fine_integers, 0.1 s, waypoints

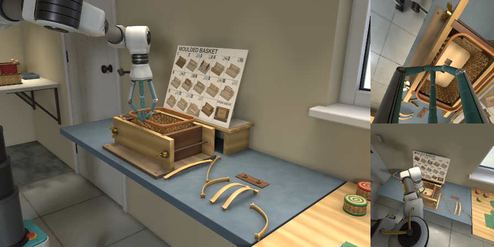R 403 -475 157, 2 0 -100, 99 -11 2, 1, tips 0 -8 199, 3 5 199, -4 5 198. Base. Camera -347 -1384 483, 70 65 -28, 68 -73 0
40277,-47514,15716,23249,20863,254,103,0,-824,19897,349,488,19871,-435,482,19848,0,0,0

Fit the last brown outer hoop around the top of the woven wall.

40388,-47517,14550,23289,21086,-245,2494,0,1442,18967,-1749,-1312,18671,1666,-1217,18648,-13,-42,1
